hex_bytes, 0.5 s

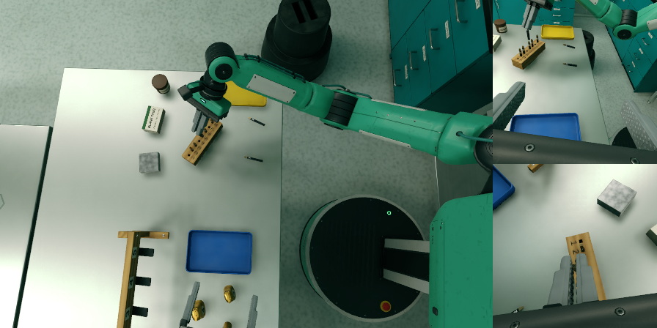R -149 809 274, -38 77 -51, -79 2 61, 5. L -56 670 -129, 18 45 87, 97 5 -22, 110. Camera 1770, -2 98 21, 100 2 0

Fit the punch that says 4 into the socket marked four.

7278729B088480475CFFF8008057FB801800800000
